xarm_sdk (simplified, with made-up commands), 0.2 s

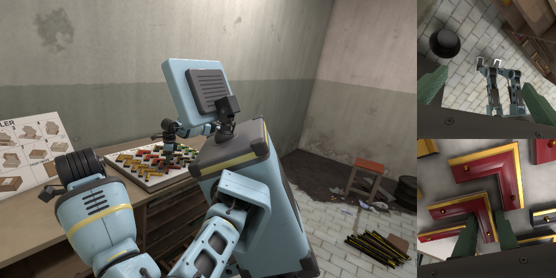R 440 -325 900, 0 -1 -100, 25 -97 1, 27. L 371 382 1043, 1 -26 -97, 0 -97 26, 110. Base. Camera 64 816 1486, 14 -93 -34, -98 -19 11
right.set_servo_cartesian([440.0, -325.0, 900.4, 179.4, 0.3, 14.5])
right.set_gripper_position(209)
left.set_servo_cartesian([370.7, 381.6, 1042.7, 165.1, -0.3, 0.1])
left.set_gripper_position(850)
base.move(0.0, 0.0, 0.0)

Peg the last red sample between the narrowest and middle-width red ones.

right.set_servo_cartesian([444.7, -319.3, 926.5, 179.9, 0.1, 14.5])
left.set_servo_cartesian([370.7, 381.7, 1042.8, 165.1, -0.3, 0.1])
